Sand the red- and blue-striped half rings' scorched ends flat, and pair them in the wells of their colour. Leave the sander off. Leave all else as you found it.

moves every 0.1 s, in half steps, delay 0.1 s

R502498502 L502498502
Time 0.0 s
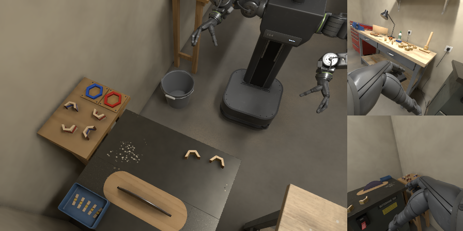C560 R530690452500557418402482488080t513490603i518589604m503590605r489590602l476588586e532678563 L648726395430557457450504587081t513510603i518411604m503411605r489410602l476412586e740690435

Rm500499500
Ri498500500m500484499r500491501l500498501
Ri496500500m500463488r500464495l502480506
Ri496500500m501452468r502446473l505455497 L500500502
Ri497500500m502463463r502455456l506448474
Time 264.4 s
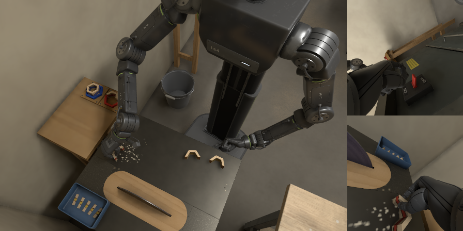C560 R431733338495600497414494449001t512529605i514548607m506537562r492534555l482533550e453673425 L551771352433526430572500431000t528435579i524408602m504467553r492469549l481469546e630691368

Rt501509497i502490496m500500498r500500498l500500498
Rt501513495i502488495m500500497l501500498
Rr500500497
Ri502488495m500500497l501501498
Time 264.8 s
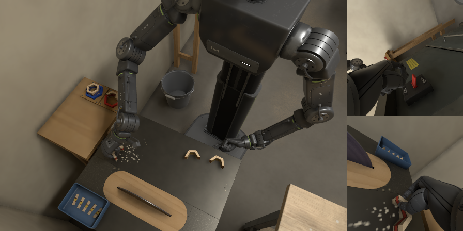C560 R431733338495600497414495449000t512530604i514546606m506537560r492534554l482533548e453673425 L551771352433526430572500431000t528435579i524408602m504467553r492469549l481469546e630691368

Rt502512496m500500497r500500498
Ri502487495r500500498l500500498
hold
Rm500500497r500500498l500500498
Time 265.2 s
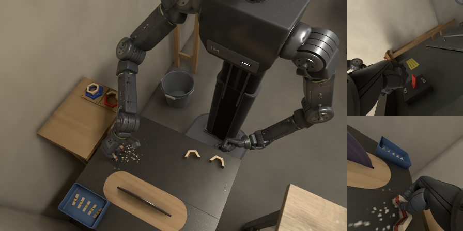C560 R431733338495600497414495449000t512530604i514546605m506537557r492534551l482533546e453673425 L551771352433526430572500431000t528435579i524408602m504467553r492469549l481469546e630691368

hold
Rr500500498l500501498
R502484502m500500498r500501498e490490501
R502464502
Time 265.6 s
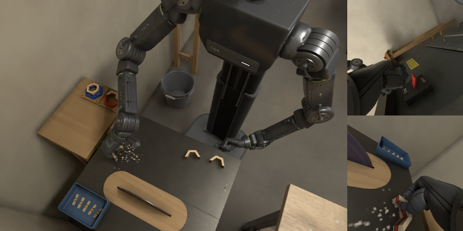C560 R431733338495600497414495449000t512530604i514546606m506537555r492534549l482534544e453673425 L551771352433526430572500431000t528435579i524408602m504467553r492469549l481469546e630691368

R497440508500494500500
R491424519500486500500
R483430535500470500500i502488495r499501499l500501499
R474448552500456500500
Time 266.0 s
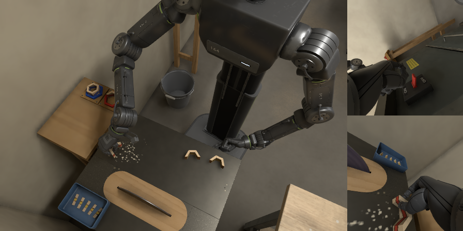C560 R431724339495600497416494445000t512530604i514546606m506537553r492535548l482534543e450670428 L551771352433526430572500431000t528435579i524408602m504467553r492469549l481469546e630691368

R467472563500446500500
R465486567500442500500
R465494569500440500500
R465496569500440498500
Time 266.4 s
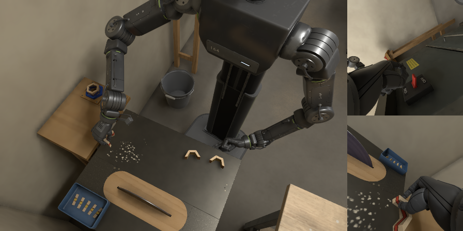C560 R426719349496600496436494423000t512530604i514546605m506537553r491535547l482535543e444662441 L551771352433526430572500431000t528435579i524408602m504467553r492469549l481469546e630691368

R467496571500440498500
R469496573500440498500
R476496578498440500500
R483496586498440500500
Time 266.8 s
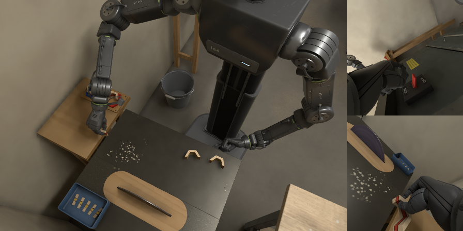C560 R421719360498600496466495406000t512530604i514546605m506537553r491535547l482535543e440651452 L551771352433526430572500431000t528435579i524408602m504467553r492469549l481469546e630691368

R491496593498442500500
R502496600500442500500
R510498604500442500500
R516498605500440500500
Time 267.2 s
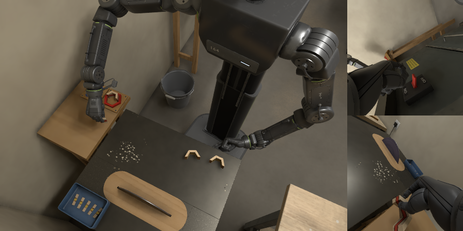C560 R419719375500600495499495400000t512530604i514546605m506537553r491535547l482535543e440642461 L551771352433526430572500431000t528435579i524408602m504467553r492469549l481469546e630691368

R518496605500438498500
R518496605500438498500
R518498599500442498500
R515500591500446498500
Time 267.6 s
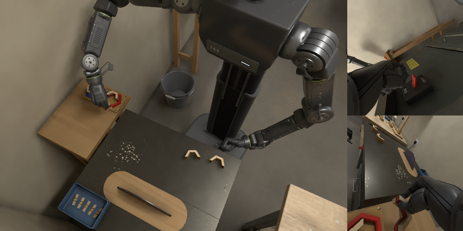C560 R421718393501600495532495405000t512530604i514546605m506537553r491535547l482535543e442637469 L551771352433526430572500431000t528435579i524408602m504467553r492469549l481469546e630691368

R514508573500458498500
R512516551500470498500
R510518529
hold
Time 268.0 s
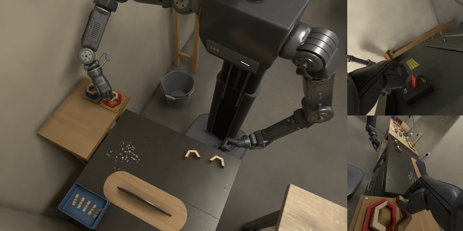C560 R423720404503600495553494415000t512530604i514546605m506537553r491535547l482535543e443634472 L551771352433526430572500431000t528435579i524408602m504467553r492469549l481469546e630691368

hold
R502500502502498500500
hold
hold
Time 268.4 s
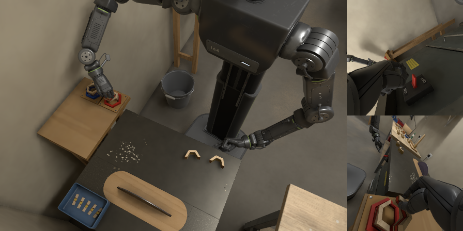C560 R424721405503600495554494416000t512530604i514546605m506537553r491535547l482535543e443635471 L551771352433526430572500431000t528435579i524408602m504467553r492469549l481469546e630691368

hold
hold
hold
hold
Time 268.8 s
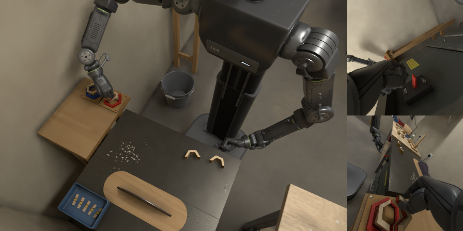C560 R423721405503600496555495416000t512530604i514546605m506537553r491535547l482535543e443635471 L551771352433526430572500431000t528435579i524408602m504467553r492469549l481469546e630691368

hold
R504500500
hold
hold
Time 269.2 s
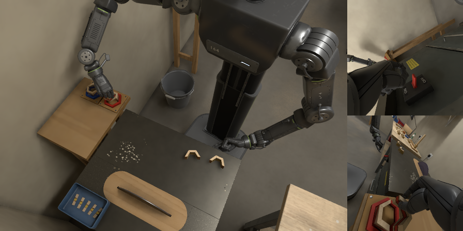C560 R424721405503600496555495416000t512530604i514546605m506537553r491535547l482535543e443635471 L551771352433526430572500431000t528435579i524408602m504467553r492469549l481469546e630691368

R504498500
hold
Rt503513496i502489496m500501499r500501500
hold
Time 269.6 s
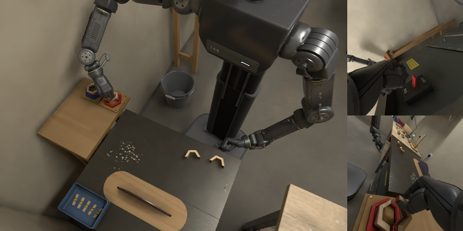C560 R424721405503600496555495416000t512530604i514546605m506537553r491535547l482535543e443635471 L551771352433526430572500431000t528435579i524408602m504467553r492469549l481469546e630691368

hold
hold
hold
R504506498498506504500
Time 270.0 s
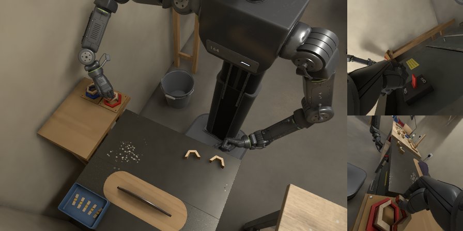C560 R424721405503600496555495416000t513530604i514547606m506538552r491536547l482535543e443635471 L551771352433526430572500431000t528435579i524408602m504467553r492469549l481469546e630691368

R504512498497510508500
R504522500
R504526502
R504526504
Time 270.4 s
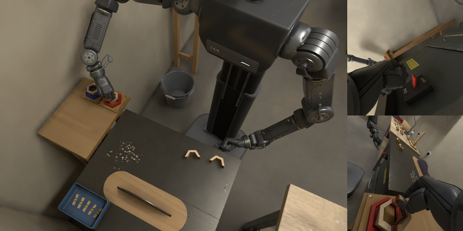C560 R424724405500600494551495414000t513530604i514547606m506538552r491536547l482535543e443635472 L551771352433526430572500431000t528435579i524408602m504467553r492469549l481469546e630691368

R504524502
R504518500
R502512498
R504508500
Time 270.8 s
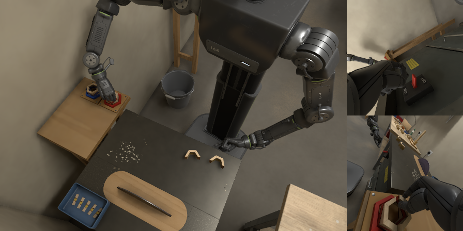C560 R424728405500600494551495414000t513530604i514547606m506538552r491536547l482535543e443638471 L551771352433526430572500431000t528435579i524408602m504467553r492469549l481469546e630691368

R508504501
R508502503
R504500506
R500502504
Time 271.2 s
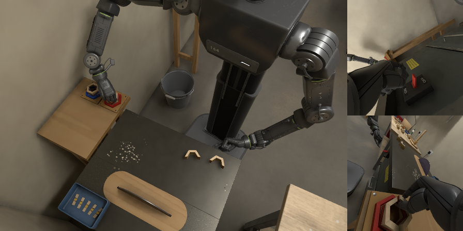C560 R424729405499600494551495414000t513531604i514547606m506538552r491536547l482535543e443638471 L551771352433526430572500431000t528435579i524408602m504467553r492469549l481469546e630691368

R498502502
R498502498
R502502496
R504502496
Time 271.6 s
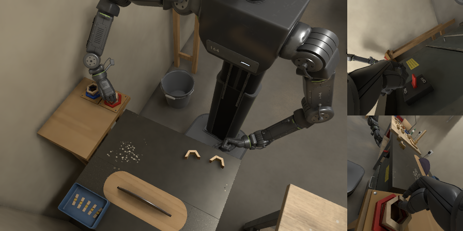C560 R424729405500600494551495414000t513531604i514547606m506538552r491536547l482535543e443639471 L551771352433526430572500431000t528435579i524408602m504467553r492469549l481469546e630691368

R508500499
R506500504
R504500506
R502502502
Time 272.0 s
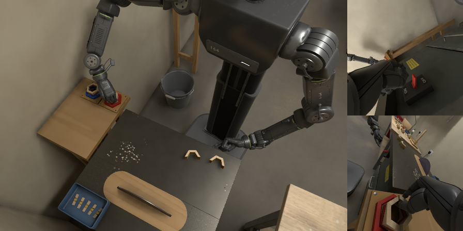C560 R424730405500600494551495414000t513531604i514547606m506538552r491536547l482535543e444639471 L551771352433526430572500431000t528435579i524408602m504467553r492469549l481469546e630691368

R500504500
hold
hold
hold
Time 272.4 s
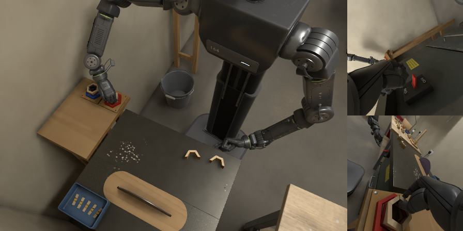C560 R424730405500600494551495414000t513531604i514547606m506538552r491536547l482535543e444639470 L551771352433526430572500431000t528435579i524408602m504467553r492469549l481469546e630691368

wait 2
R504500500
R504504500
hold
R502502500
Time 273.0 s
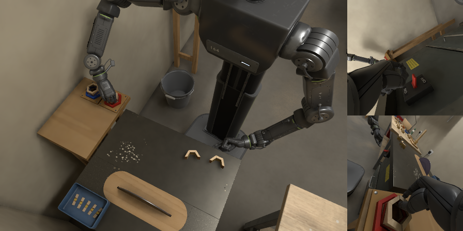C560 R424731405500600494551495414000t513531604i514547606m506538552r491536547l482535543e444640470 L551771352433526430572500431000t528435579i524408602m504467553r492469549l481469546e630691368

hold
hold
Rt501509497i501490497
Rt500503499i500497499
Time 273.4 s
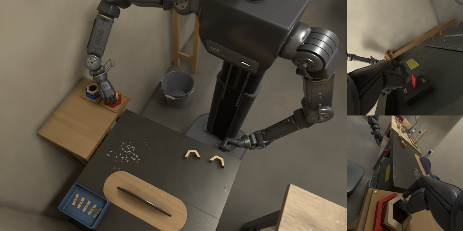C560 R424731405500600494551495414000t513531604i514547606m506538552r491536547l482535543e444640470 L551771352433526430572500431000t528435579i524408602m504467553r492469549l481469546e630691368

Rt500499500i500501500
Rt500499500i500501500
Rt500498500i500502500
Rt501498500i500502500
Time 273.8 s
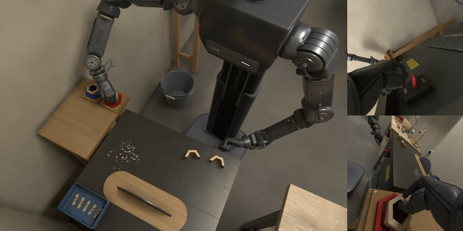C560 R424731405500600494551495414002t512529605i513548606m506538552r491536547l482535543e444640470 L551771352433526430572500431000t528435579i524408602m504467553r492469549l481469546e630691368

Rt501494500i500507500m500500501r500499501l500499501
Rt500495500m500497503r500500503
Rt499497500i499504499m500499503r500498505l500498504
Rm500500505r500499503
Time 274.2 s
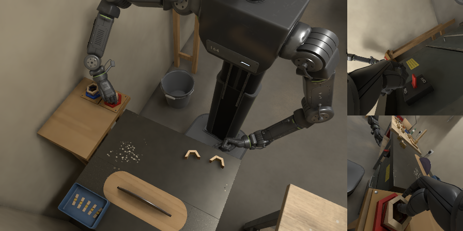C560 R424731405500600494551495414009t513524605i513554606m506537554r491536549l481534543e444640470 L551771352433526430572500431000t528435579i524408602m504467553r492469549l481469546e630691368

Rm500500504r500498504l501499505
hold
Rm499500502r500499503l501500503
Rm499500502
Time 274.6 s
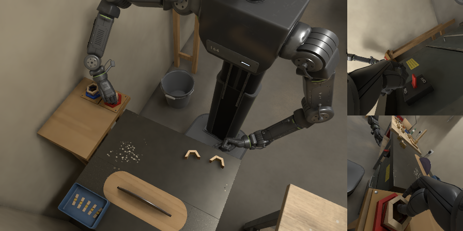C560 R424731405500600494551495414009t512524605i513555605m506536559r491533554l482533549e444640470 L551771352433526430572500431000t528435579i524408602m504467553r492469549l481469546e630691368

hold
Rm500500502r500501501
Rm500500502
R502486500
R502466500m500500502
R490444501500510500500
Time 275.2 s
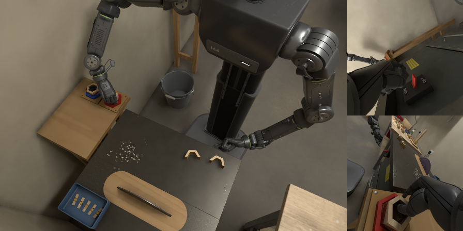C560 R424730405500600494551495414009t512524605i513555605m505536561r492534555l482533550e444640470 L551771352433526430572500431000t528435579i524408602m504467553r492469549l481469546e630691368

R466430501500524498500
R438430501498542496500
R414440499498556494500
R398450500498566494500
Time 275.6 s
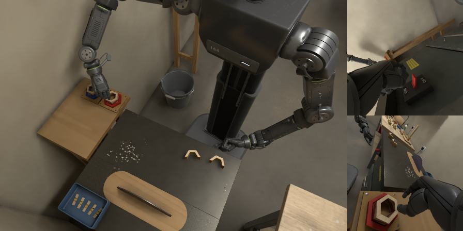C560 R418720405500600494538494408009t512524605i513555605m505536563r492534555l482533550e444633473 L551771352433526430572500431000t528435579i524408602m504467553r492469549l481469546e630691368

R390456498498572494500
R394460502496574496500
R408460505496574496500
R433460511494574498500
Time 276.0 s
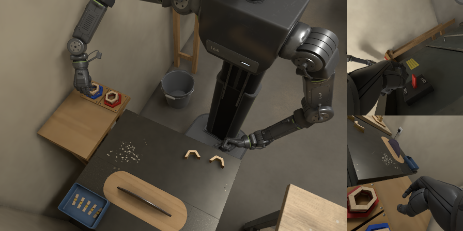C560 R400713405501600492499492400009t512524605i513555605m505536563r492534555l482533550e444631473 L551771352433526430572500431000t528435579i524408602m504467553r492469549l481469546e630691368

R461460519494574498500
R488464523496566498500
R506470524496554498500
R515478519496540500500
